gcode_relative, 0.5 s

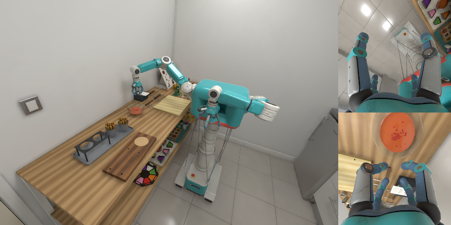R 200 -688 1042, -8 1 -100, -49 -87 3, 41, tips 0 -27 123, 27 0 123, 0 27 123, -27 0 123. L 352 -5 1068, 0 0 -100, 0 -100 0, 126, tips 0 73 123, 73 0 123, 0 -73 123, -73 0 123. Base. Camera 1220 95 1638, -77 -35 -53, -44 90 6

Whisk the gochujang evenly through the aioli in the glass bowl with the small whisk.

T1 G91 G1 X-1.1 Y-0.5 Z0.2 A0.0 B0.0 C0.0 S42.2
T2 G91 G1 X-0.4 Y-1.0 Z0.0
M100 (base) -56.3 9.2 -5.5
